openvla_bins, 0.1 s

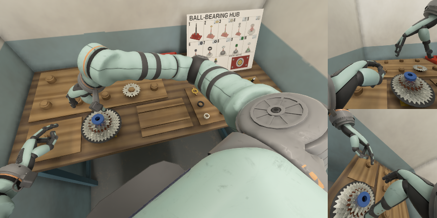R -241 -7 456, -5 53 84, -99 -16 5, 81, tips 13 -10 103, 18 89 104, 3 90 105. L -316 100 439, 42 -6 90, 60 77 -23, 0, tips 28 -65 80, 24 -92 101, 4 -34 54. Base. Camera 577, 5 -53 -84

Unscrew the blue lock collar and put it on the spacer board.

128 129 129 128 130 132 255 128 131 128 128 125 128 128 125 128 128 128 128 128 128 128 0 128 128 128 128 128 128 128 128 128 128 128 128
